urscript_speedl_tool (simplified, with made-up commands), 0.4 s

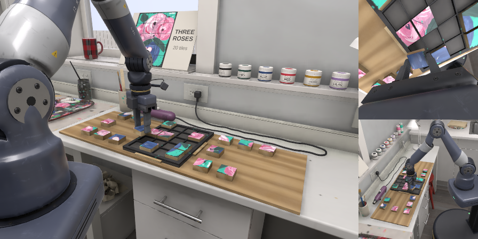R -124 310 744, 0 100 1, 70 1 -72, 44. Base. Camera 381, 0 35 94, 100 -1 0

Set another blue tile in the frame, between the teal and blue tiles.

speedl(in_tool([-0.005, 0.153, 0.010, -0.01, -0.01, 1.74]), a=5)
rq_move(176)
set_base([0.000, 0.000, 0.000])
